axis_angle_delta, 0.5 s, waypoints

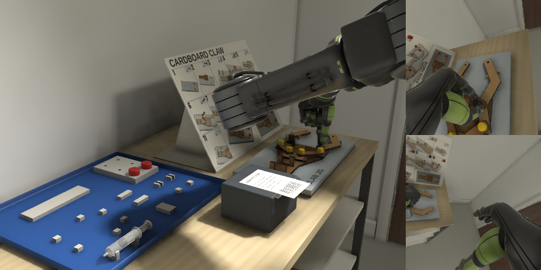R 380 -139 362, 0 0 -100, 100 0 0, 96, tips 15 -12 123, 21 106 124, 4 106 125, -13 107 122, -28 104 102. L 489 66 63, -6 -2 -100, -97 24 6, 4, tips 16 -33 124, 16 -58 126, 7 -45 63, -10 -42 56, -22 -42 51. Base. Camera -465 675 450, 90 -28 -33, -29 -96 0

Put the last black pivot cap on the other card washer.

right position: 0.0 0.0 0.0
left position: 0.0 -0.1 -0.5; rotation: 0.20 -0.98 0.00 1.1; gripper: 0.0; thumb: 0.1 -1.0 -0.3; index: 0.2 0.9 -0.3; middle: 0.0 0.0 0.0; ring: 0.0 0.1 0.1; little: 0.1 0.1 0.1
base: 0.0 0.0 0.0
